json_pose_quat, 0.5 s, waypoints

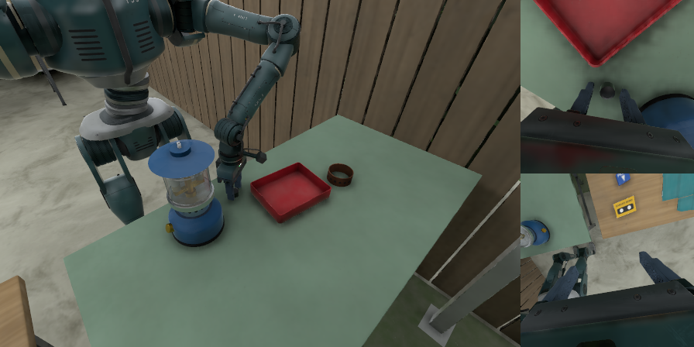R 323 -446 453, 0 0 -100, 0 -100 0, 110. L 376 133 20, 0 0 -100, 52 -86 0, 47. Base. Camera 857 -179 570, -58 50 -65, 65 76 0
{"right": {"position": [0.323, -0.446, 0.453], "rotation": [0.000, 1.000, 0.000, 0.000], "gripper": 0.110}, "left": {"position": [0.376, 0.133, 0.020], "rotation": [0.001, -0.963, -0.268, 0.001], "gripper": 0.047}, "base": [0.000, 0.000, 0.000]}

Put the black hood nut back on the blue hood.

{"left": {"position": [0.377, 0.133, 0.017], "rotation": [0.001, -0.964, -0.267, 0.002], "gripper": 0.019}, "base": [-0.001, 0.000, 0.000]}
